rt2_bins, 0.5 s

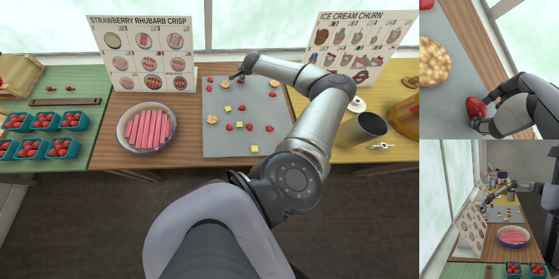R 553 -434 25, -5 -16 -99, 95 -31 0, 14, tips 12 19 105, 12 55 105, 5 37 60, -8 34 54. Base. Head -26 67. Camera 102 -27 580, 35 -17 -92, -44 -90 0

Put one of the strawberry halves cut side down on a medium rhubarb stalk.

0 128 132 151 128 127 122 255 128 129 128 128 127 128 128 128 126 128 129 126 128 128 128 128 128
